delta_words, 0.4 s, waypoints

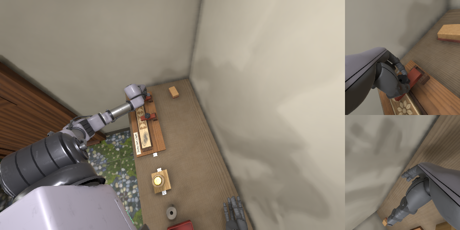R 261 649 -68, -5 9 100, 47 88 -5, 96, tips 15 -12 123, 26 105 124, 5 106 125, -16 106 122, -40 102 103. L -201 788 555, 2 100 0, -1 0 -100, 12, tips 14 -24 124, 22 -59 124, 5 -45 63, -12 -43 55, -28 -40 51. Base. Head 50 63. Camera 1651, 0 89 45, 100 0 0

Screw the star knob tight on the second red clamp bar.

R left 2 down 1 away 1 tipaway 0t500500500i500500500 L left 2 up 1 away 1 close 12t506467488i498523488m500500501r500500500l500501500 B500500500
